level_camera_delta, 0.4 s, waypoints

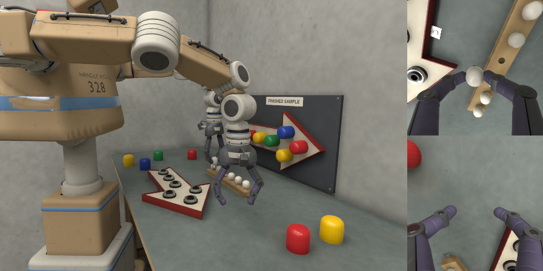R 86 265 605, 0 100 0, -100 0 1, 54, tips 0 -35 146, 0 35 147. L 43 247 941, 1 100 0, 68 0 74, 20, tips 0 19 146, 0 -18 146. Base. Camera 351, 0 16 99, 100 0 0

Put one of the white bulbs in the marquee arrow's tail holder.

R499502499500500500501i500500500 L445500456499408501486t500490497i500515495 B500500500
